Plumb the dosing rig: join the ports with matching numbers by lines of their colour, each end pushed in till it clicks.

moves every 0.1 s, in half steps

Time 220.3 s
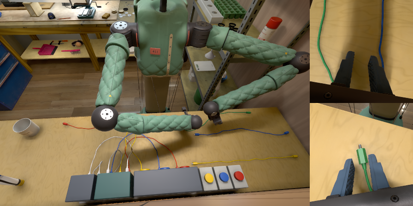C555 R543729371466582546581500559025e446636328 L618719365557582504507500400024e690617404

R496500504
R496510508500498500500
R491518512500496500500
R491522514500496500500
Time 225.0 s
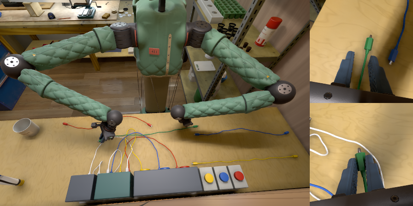C555 R421712326450582472451499587015e342612382 L567720364556582514524500403024e653628362

hold
hold
L506500504
R508496504 L508500504
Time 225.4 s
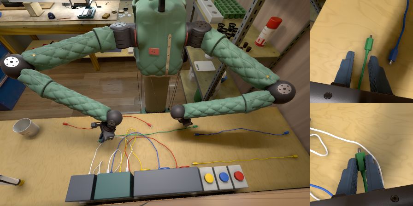C555 R420712326450582472451500587015e342612382 L567720364556582514524500403024e653628362

hold
R506496502
hold
hold
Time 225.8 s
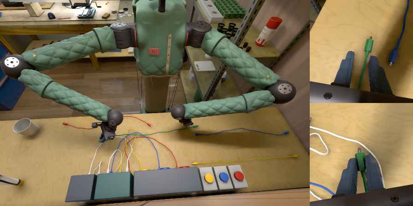C555 R421712326450582472451499587015e342612381 L568720364556582514524500403024e654628362

L502498498
L504500494500502500500
L513508487498506500500
L519518485498506500500
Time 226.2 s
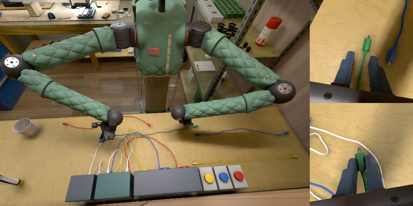C555 R421712326450582472451499587015e342612381 L568721363556582513522500402024e654628362

L528530491500504500500
L532540502500502500500
L534544508
L532542510
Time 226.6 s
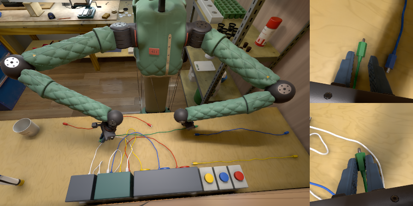C555 R421712326450582472451499587015e342612381 L574729361556582512520500402024e657631365

L526534507
L520524507
L514514505
L508508504
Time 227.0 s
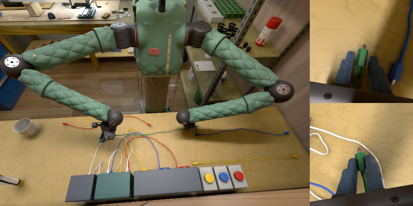C555 R421712326450582472451499587015e342612381 L578734362556582511520500402024e660633367

L504502502
L502500502500500500475
hold
hold
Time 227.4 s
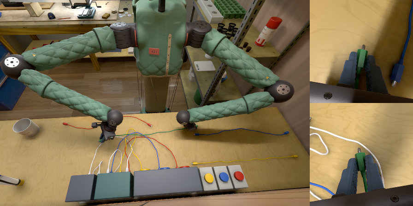C555 R421712326450582472451499587015e342612381 L578735362556582512520500402015e660633367

hold
hold
L504500502
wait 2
R502486502 L502492500500502500500
R502474502498496500500 L498480500500504500500
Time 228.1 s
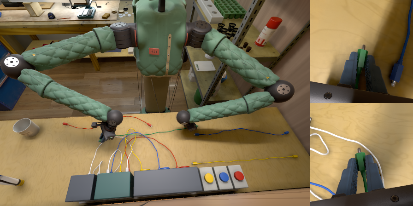C555 R421711326450582472451499587015e342611381 L578734362556582511520500402014e660633368

R502458498500492500500 L484462493500510500500
R500450496500488500500 L471448487500518500500e471470473
R499446488500484500500 L449438474500526500500e454462458
R497452484500482500500e491476514 L432432465500530500500e438454447
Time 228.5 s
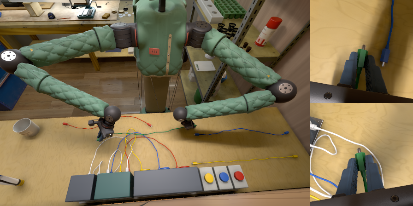C555 R421701324453582467443500582015e339608386 L571724358557582503505500400014e655627363

R497462478500480500500e496482510 L420428456500530500500
R497476478500480500500e496488508 L416428454500530500500e415434440
R499488476500480500500e498494504 L416430454500530500500e405416441
R501492478498480500500 L414430452498530500500e408420450
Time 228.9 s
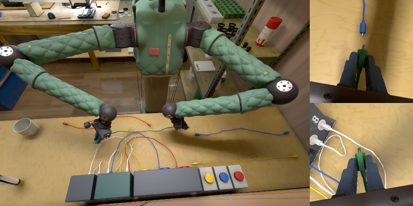C555 R420697319458582461432500573015e337605390 L553709348557582491484500401014e638614351

R501496478498478500500 L414434452498530500500
R501496476498478500500e492516510 L408440450500532502500
R499496474500478500500e487524513 L402452447500534502500
R499496474500476500500e491522512 L400470445500534500500
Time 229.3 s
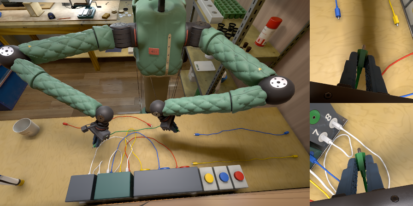C555 R420697313465582455421500562015e335607393 L533699338553582478462500408014e622603344

R497496472500474500500 L395484443500536500500
R497498472500474500500 L395494441500538500500
R499496472500476500500 L395496439498538502500
R499496472498476500500 L397498441498538502500
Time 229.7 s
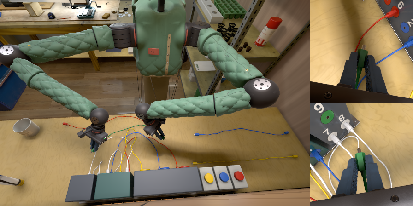C555 R419697308472582450413500549015e332608396 L514698327547582467442501419014e603601339

R499496472498474500500 L395498441498538502500
R497496472500474500500 L397498441500538502500
R497494470500474500500 L393496439500540502500
R495496470500476500500 L397498441500540500500
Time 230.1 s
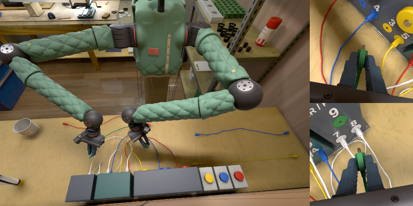C555 R418697300483582445405500530015e331609400 L489698313535582454420501440014e587601336

R495496472498474500500 L395498439498540500500e430526491
R495496470498474500500 L397498439498538502500
R495498470500474500500e504494494 L399500439500538502500
R498502468500476500500e507494488 L401502439500538502500
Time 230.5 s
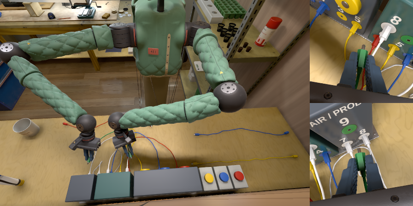C555 R416697293493582443401500512015e330608402 L467698300522582447407501464014e574603335

R502512466500476500500e505510488 L415512440498538502500
R506524466500476500500e511526478 L435524445498536502500
R508528468500480500500e509524478 L460528452500532502500
R509526474500484500500e515512471 L480524465500526502500
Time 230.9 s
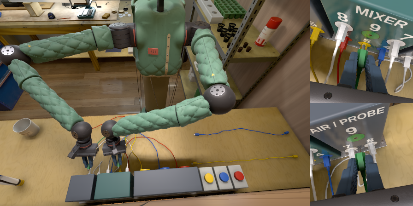C555 R416703286502582443400500497015e330611400 L454703289508582443401501486014e565606334

R509522484500490500500 L497524478500516502500
R508512490498494500500 L503514488500508500500
L502506498500504500500
R502500502500498500500
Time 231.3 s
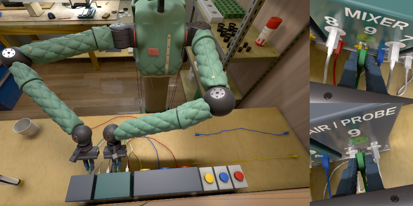C555 R417706284504582443400500493015e331612398 L453706286505582443400501493014e566609334

hold
hold
R502496502 L504498500
hold
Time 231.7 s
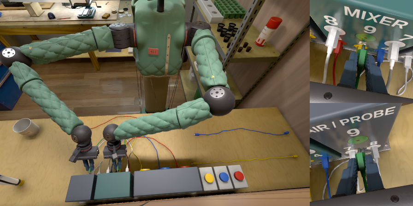C555 R417706284505582443400500492015e331612398 L453706287505582443400501493014e566609334

L504496500
L504496500
hold
hold
hold
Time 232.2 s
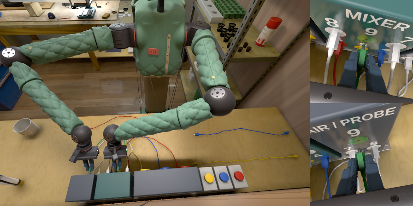C555 R417706284505582443400500492015e331612398 L454706286505582443400501493014e566609334

R502496498 L502494500
R500496492 L500494496500502502500
R500496490 L500494494
R502496492 L502496494
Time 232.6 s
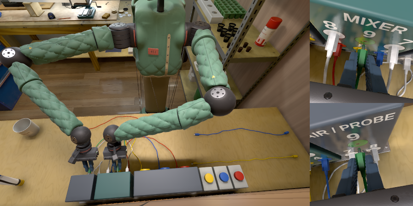C555 R417706282505582443400500492015e332612397 L453706285504582443400500493014e567609334

R502496492 L502496492
R502496490 L502496490
R503496488 L502496490
R505496486 L503496488
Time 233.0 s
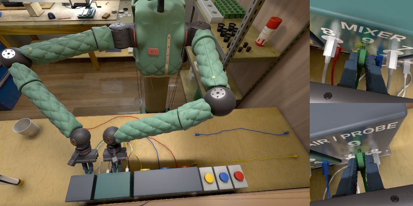C555 R417706280505582443400500492015e333612396 L453706283504582443400500493014e567609334

R503496484 L505496484
R503496482496500500500 L505496480496500500500
R503496480 L505496476
R503496478494502500500 L505496476494500500500
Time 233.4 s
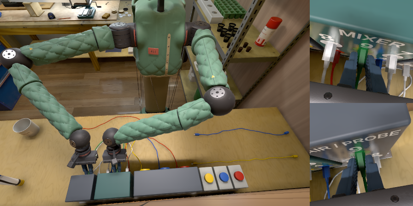C555 R417706278505582443400500492015e334612394 L454706281504582443400500494014e566610334

R501496476
R501496478
R501496484496502502500 L503496482
R500496490 L502496490496500502500
